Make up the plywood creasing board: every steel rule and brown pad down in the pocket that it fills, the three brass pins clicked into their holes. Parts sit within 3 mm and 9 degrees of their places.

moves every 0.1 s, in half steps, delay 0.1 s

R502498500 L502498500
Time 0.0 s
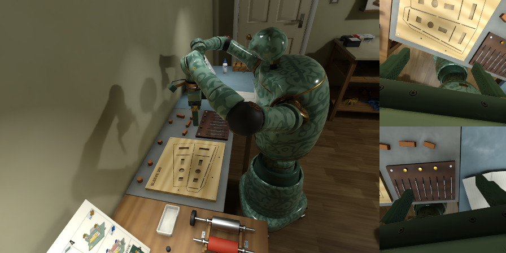C537 R504634532501600500509500600110e549591587 L499617422501600501509499600110e531577359

R502494500 L502494500
R502482500e506482497 L504482500e512474501
R504468500500500502500e510462495 L504468500500500502500e518452504
R506454499e513448493 L506454499e523440506
R504446500e513446491 L506446499e521440508
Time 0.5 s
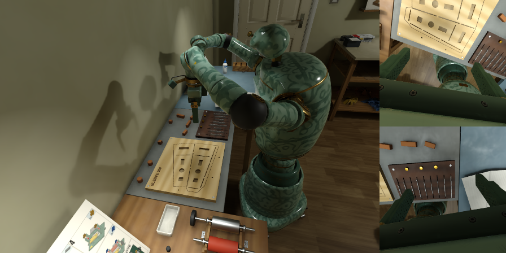C537 R504629532500600500509500600110e551587586 L499612422500600501509499600110e533572360

R500448500e511448491 L502448500e519444508
R500454500e509452493 L500456500e515450507
R502460500e509452493 L500458500e513452507
R502458500e509452493 L502458500e511454507
R500458500e509454493 L500458500e510454505
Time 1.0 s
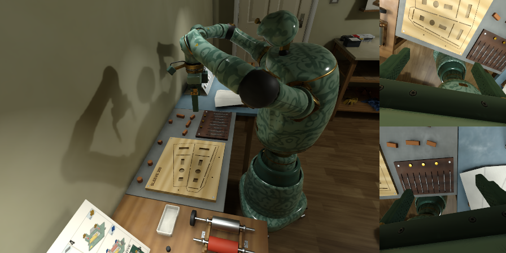C537 R504617532500600500509500600110e554574584 L499599422500600501509499600110e537558362

R500456500e509452493 L500456500e511452507
R500458500e509452493 L500458500e511452507
R500460500e507454493 L502460500e510454505
R500458500e507452491 L500458500e511452507
R500458500e507452491 L498458498500500500500e509454507
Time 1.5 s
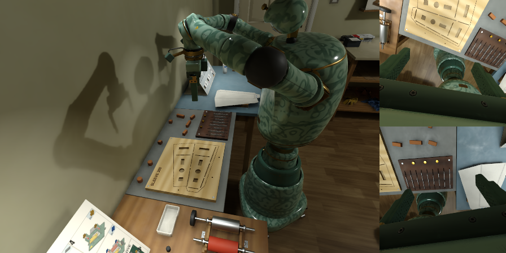C537 R504605532500600500509500600110e556561582 L499588422500600501509499600110e540545364

R500464500e505456494 L500464500e506458505
R500476500e504464496 L500476500e504464504
R500490500500500498500e502478496 L498490500500500500500
hold
R498500500
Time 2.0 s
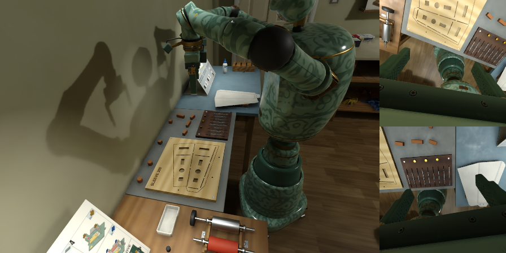C537 R504599532501600500509500600110e557551580 L499582422501600501509499600110e542535365

L502498500500500500500
hold
hold
B501505506
B503514519
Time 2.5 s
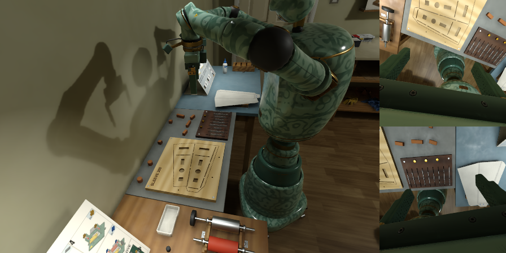C537 R504599532501600500509500600110e557551580 L499582422501600501509499600110e542536365

B504525533
B505535546
B506544558
B507550567
B508554572
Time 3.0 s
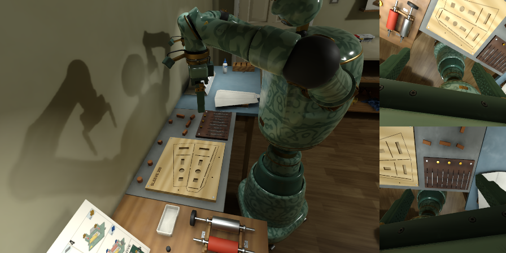C537 R492599502501600500495500600110e539551557 L502582393501600501495499600110e553535341

L502498498 B508557575
B508557574
B507554570
B507548564
B506541554
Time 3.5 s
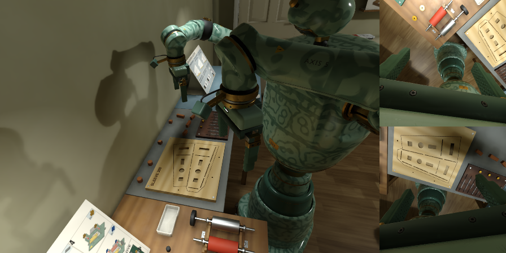C537 R482599433501600501467499594110e512551504 L522582331500600501467499594110e582535300

B505532542
B504522529
B502511514
hold
hold
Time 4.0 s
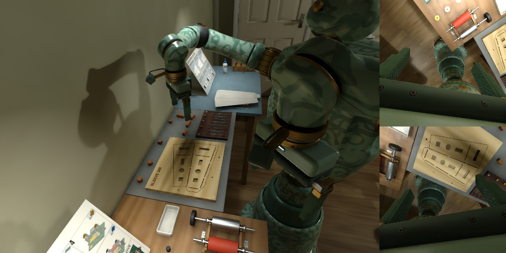C537 R484599405501600501456499590110e504551475 L535582309500600501456499590110e602536282

hold
hold
hold
hold
R502502500498504498500
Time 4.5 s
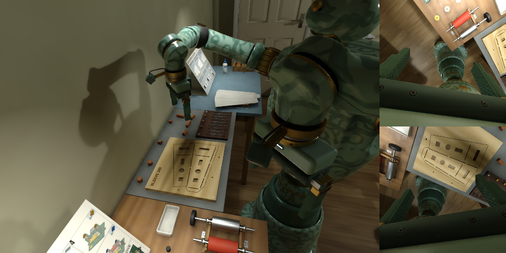C537 R484599406501600501456500590110e505551475 L535582309500600501457499590110e602535282

R508506495496506496500
R511510491491510493500e501506508
R515512489489516489500e501506508
R519514486487520485500e501510514
R525516482482524481500e499516512
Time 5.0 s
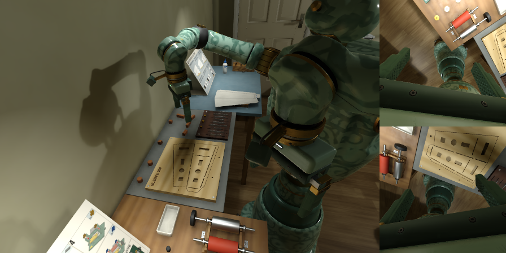C537 R486602404507600494466508594110e504552476 L535582310500600501457499590110e602536283

R528516476480530480500e502516518
R532514471480536474500e502518520
R535510469477540468500e502522522
R537506465477546462500e502524522
R539502463476554456500e504524524
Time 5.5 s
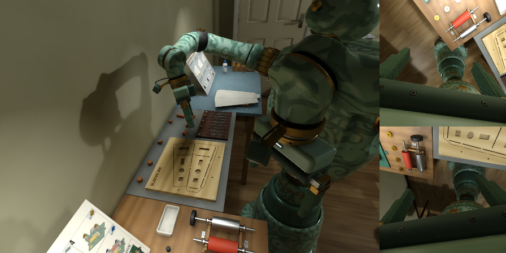C537 R494606397524593471501529596110e505557481 L535582310500600501457499590110e602535283

R537494459477560448500e506524528
R532486457479564440500e506530528
R522476456478570432500e507532532
R513470459481574423500e511532535
R499464464483578413500e513530533
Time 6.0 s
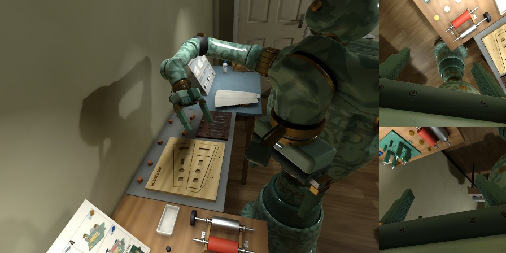C537 R501603386539566436568526569110e506563488 L535582310500600501457499590110e602535283

R483460469486580405500e517530539
R464462479487580397500e519526539
R447468488487580391500
R432480502488582385500
R419496515488582379500
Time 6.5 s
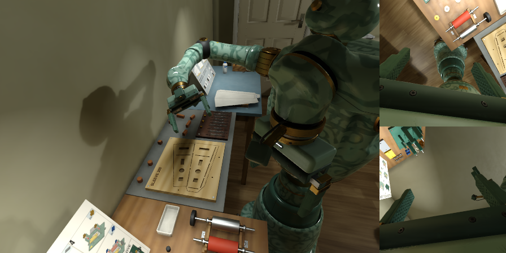C537 R493594380521527406587450505110e510570496 L535582310500600501457499590110e602535283

R410512532486582377500
R406532548485582375500
R409554564483580373500
R418576579481582375500
R434594592482584379500
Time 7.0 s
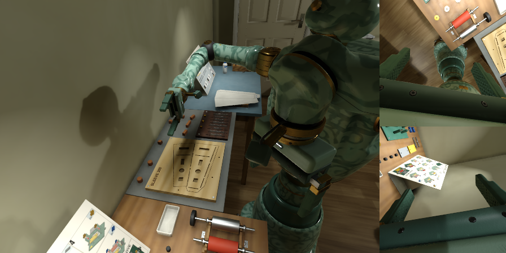C537 R470602391470519406482403486110e517576505 L535582310500600501457499590110e602535283

R454606602482584385500e531510530
R475614608483584389500e530504528
R496616613485586397500
R520620613490584403500
R542612611492584410500
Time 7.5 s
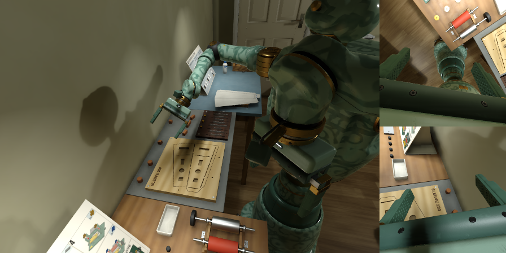C537 R462631419443554438418464544110e526579513 L535582310500600501457499590110e602535283

R559602607495582418500
R571592602500578426500
R578578596504572433500
R586566585507568439500
R587552577509562445500
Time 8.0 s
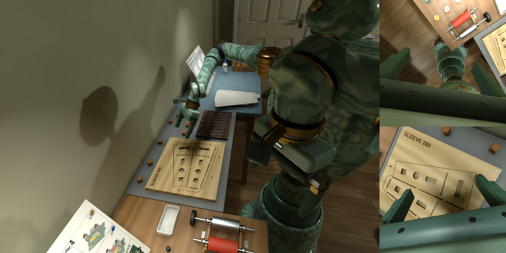C537 R479655446460588473462511592110e533580519 L535582310500600501457499590110e602535283

R584540567510554453500
R577530558511548459500
R571522550511542465500
R562516541512534471500
R551510532510528477500
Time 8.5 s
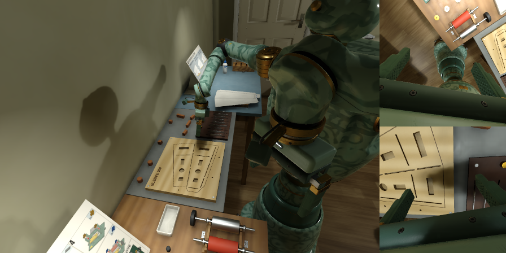C537 R500664462489599493511508599110e539579522 L535582310500600501457499590110e602535283

R540506523509520483500
R530502518507514487500
R517500511503508492500
hold
hold
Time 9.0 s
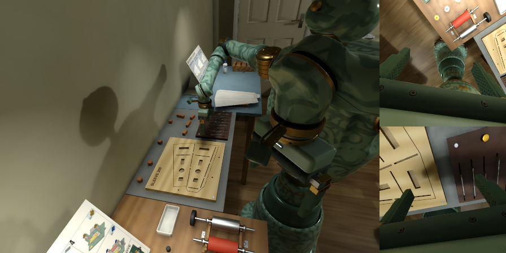C537 R508665466500600500526500597110e541578523 L535582310500600501457499590110e602535283

R500500500
hold
R502502502500500500460 L502500498
R512508505502500500460 L509500487
R525518510502500500460 L518500470
R540532519500498500460 L526498454
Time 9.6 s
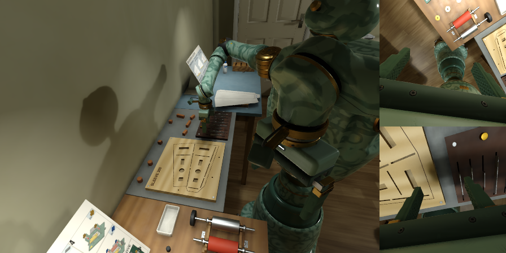C537 R509667467500600500526500597070e541579523 L536582308500600501457499590110e602536282

R550544526500498500460 L531498443
R552550526500498500481 L533498441
R546550522502498500500 L531500443
R531542515 L522500456
R517532509 L516500471
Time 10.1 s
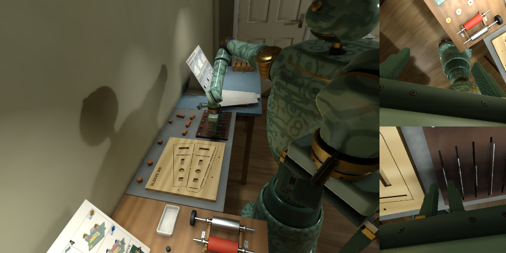C537 R521679473501600501524499597018e544578524 L544582294500600501457499590110e612540277

R506518503 L509500485
hold
hold
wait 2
R500504502
R502510502498500500500
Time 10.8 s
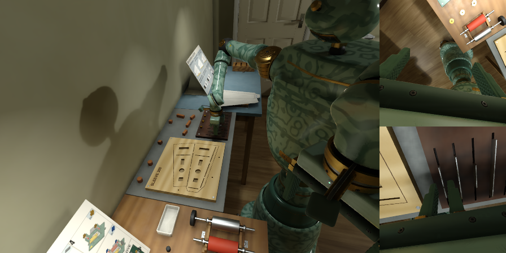C537 R523682474501600501524499597018e542579524 L545582291500600501457499590110e614541275

R502516500
R500518500
R500516500
R500510500
hold
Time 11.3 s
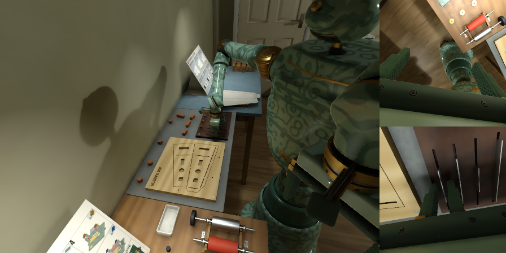C537 R523686474501600500524499597018e540581523 L545582291500600501457499590110e614541275

hold
R500500500500500500482
hold
hold
hold
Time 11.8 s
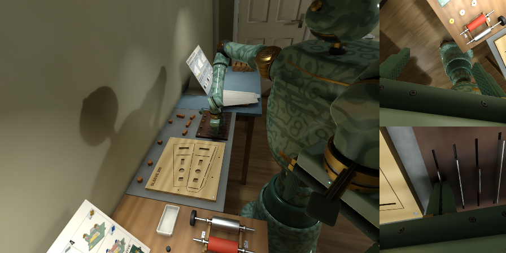C537 R523687474501600500524499597002e540581522 L545582291500600501457499590110e614541275

R502496500
R502480500
R500464500500498500500
R498452498500494500500
R494452495500488500500
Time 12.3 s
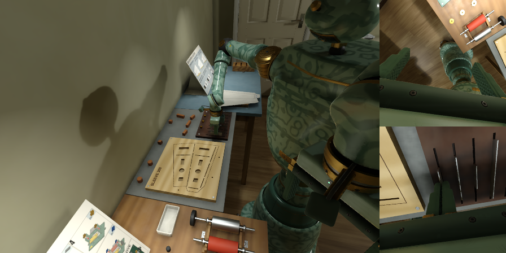C537 R523681474501600500523499597002e542579524 L545582291500600501457499590110e614541275

R487466489500478500500 L500498500
R479484484502468500500
R474494482502464500500
R476496482500464500500
R476496482500464500500
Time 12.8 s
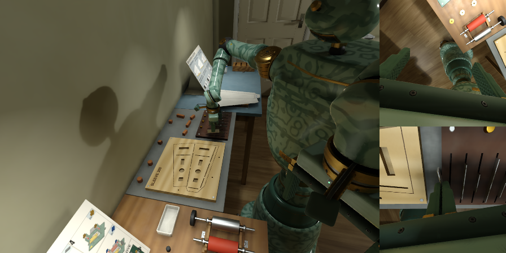C537 R518675470501600501498499600002e542578524 L545582291500600501457499590110e614541276

R476498482500462500500
R476498482500462500500
R476498482500464500500
R476498480500464500500
R476498482500464502500
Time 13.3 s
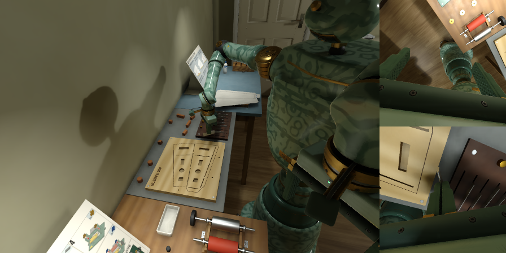C537 R512675466501600501468499595002e537581521 L545582291500600501457499590110e614541276

R476498482500464502500
R476498482500464500500
R476500482500464500500
R476500482500464500500e477504484
R476500482500464500500e477500484
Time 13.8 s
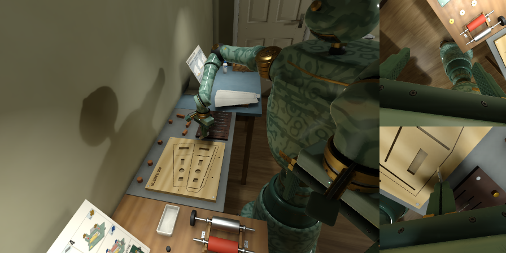C537 R505675460500600501436499576002e531583517 L545582291500600501457499590110e614541276

R476498482500464500500
R476500482500462500500
R476500482500462500500
R476500482500464500500
R476500482500464500500
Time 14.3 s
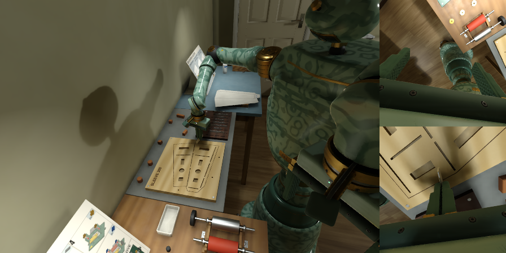C537 R498675455501600501413500550002e525584513 L545582291500600501457499590110e614541276

R476502482498464500500
R476504482500464502500
R481504484500468502500
R483506487500474500500
R487510491500482500500
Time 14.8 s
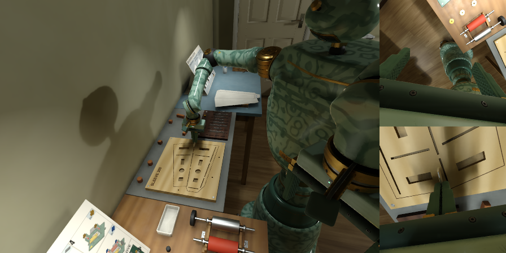C537 R492676451500600501402500521002e520586508 L545582291500600501457499590110e614541276

R494514495500490500500
hold
R500502500500498500500
hold
hold
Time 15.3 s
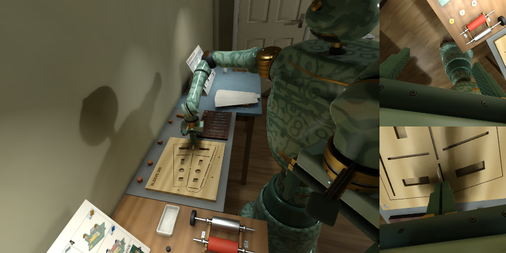C537 R491679450501600501401500513002e518587506 L545582291500600501457499590110e614541276

R500508500
R500518500
R500520500
R500516500
R500512500498498502500
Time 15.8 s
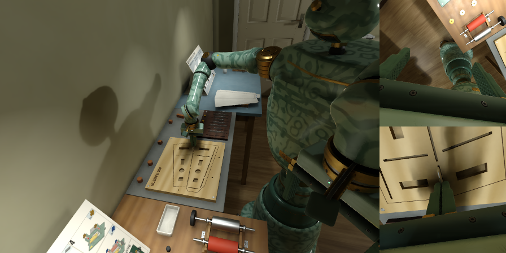C537 R491682450501600501401501514002e518588505 L545582291500600501457499590110e614541276

R500512500
R500514500500500500500
R500514502e493500493
R500508502
hold
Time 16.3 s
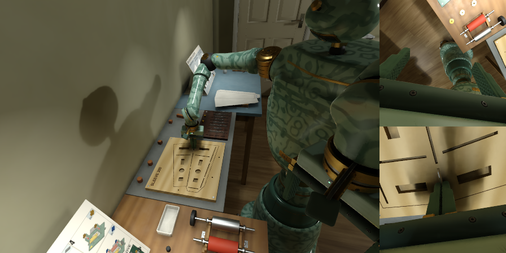C537 R491685450500600501401500513002e517590504 L545582291500600501457499590110e614541276

hold
R500500500500500500512
hold
hold
hold
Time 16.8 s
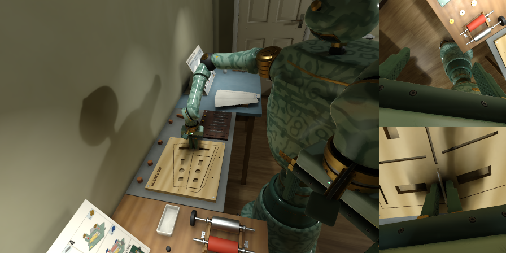C537 R491686450500600501401500513014e517589503 L545582291500600501457499590110e614541276

R502490500
R502472500
R504464504500506500503
R513470513500518500500
R522482518500528500500
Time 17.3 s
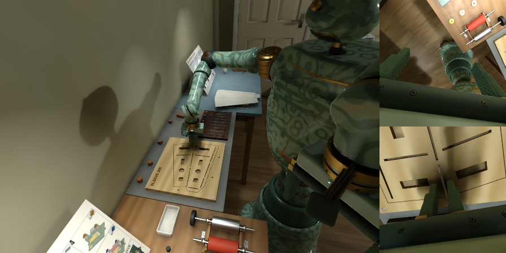C537 R491680450500600501401500516017e518588505 L545582291500600501457499590110e614541276

R524490524500534500500
R526496526500538500500
R528498526500540500500
R528498526500538500500
R528498526500538500500
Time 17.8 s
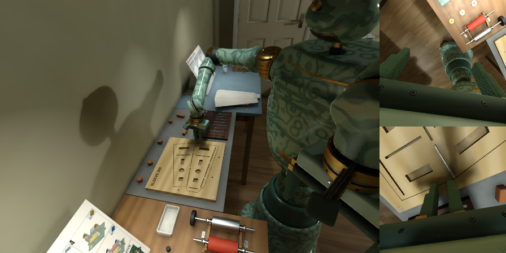C537 R498678457500600501412499548017e524585511 L545582291500600501457499590110e614541276

R528498526500538498500
R528500524500538498500
R526500524500540500500
R526500526500540500500
R528500526500538500500
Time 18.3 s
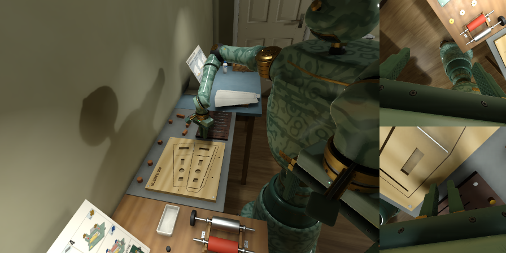C537 R504678462500600501432499573017e531583517 L545582291500600501457499590110e614541276

R528500526500538500500
R528500526500538500500
R528500526500538500500
R528500524500538500500
R526500526500538500500
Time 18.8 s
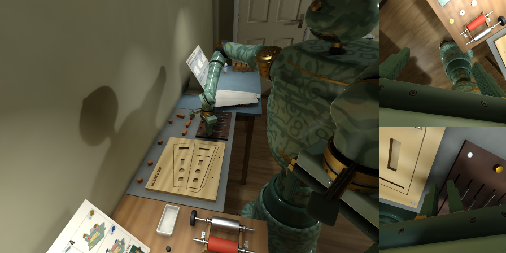C537 R513678470500600501465499594017e538580521 L545582291500600501457499590110e614541276

R526502526500538500500
R528502524498538500500
R528502526500540500500e531492513 Le502500500
R528502526500540498500
R524504522500536500500
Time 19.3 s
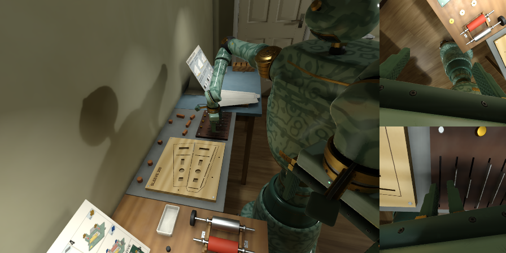C537 R520679477500600501501499600017e545577525 L545582291500600501457499590110e614541276

R524506522500530500500
R517508517500524500500
R511514509500516500500
R506514505500508500500
hold
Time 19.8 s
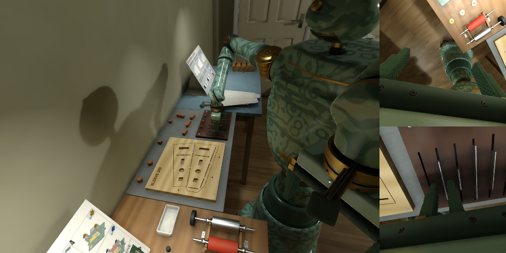C537 R524681481500600501523499597017e549576527 L545582291500600501457499590110e614541276

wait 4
R500498498
hold
hold
R500500500
hold
hold
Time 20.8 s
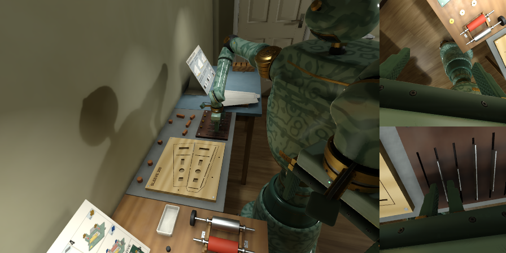C537 R525682481500600501523499597017e549576527 L545582291500600501457499590110e614541276

R500506500
R500512502
R500516502
R500518500
R502516500
R502510500
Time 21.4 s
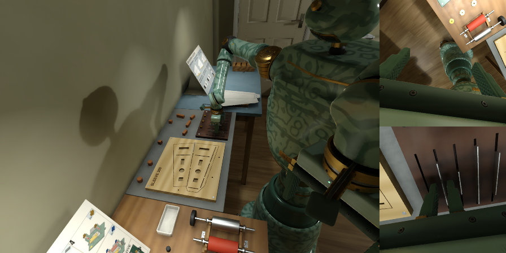C537 R524685481500600501523499597017e546578526 L545582291500600501457499590110e614541276

hold
R500500500
R500500500500500500483
hold
hold
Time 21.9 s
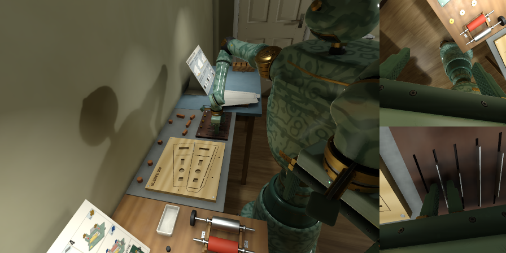C537 R524686481500600501523499597002e545578525 L545582291500600501457499590110e614541276

hold
R500496500
R500480500
R500462498
R499450490500494500500
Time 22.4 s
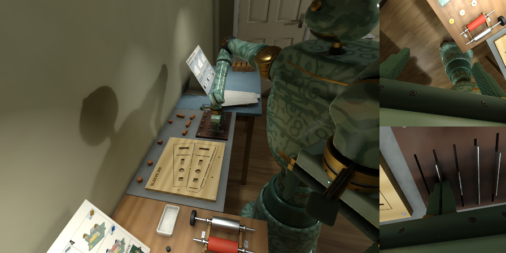C537 R524684481500600501523499597002e546577526 L545582291500600501457499590110e614541276

R496452478500486500500
R490466459500476500500
R485484445500466500500
R483494437500462500500
R484496435500462500500
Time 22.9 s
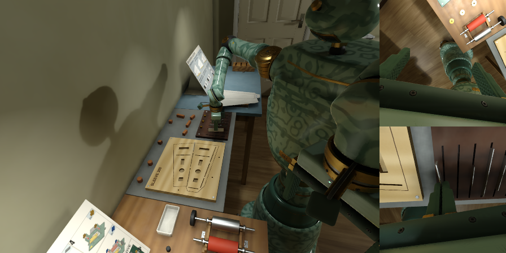C537 R522675471500600501503499600002e546577525 L545582291500600501457499590110e614541276

R484496435500462500500
R484498435500462500500
R485498437500462500500
R485498437500462500500
R485498437500462500500e442516451
